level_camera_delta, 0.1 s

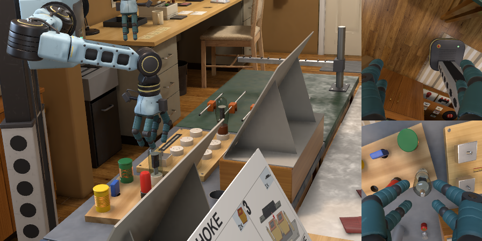R -108 604 1503, 0 100 0, 57 0 82, 34, tips 19 -25 131, 19 25 131, -19 25 131, -19 -24 131. L -219 470 2289, 0 100 0, 4 0 -100, 112, tips 19 66 131, 19 -66 131, -19 -66 131, -19 66 131. Base. Camera 754, -2 34 94, 100 5 0

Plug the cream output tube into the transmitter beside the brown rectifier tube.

R504534499500515499502t500500500i500501501m500501501r500498500 L496501497501502500500 B500500500
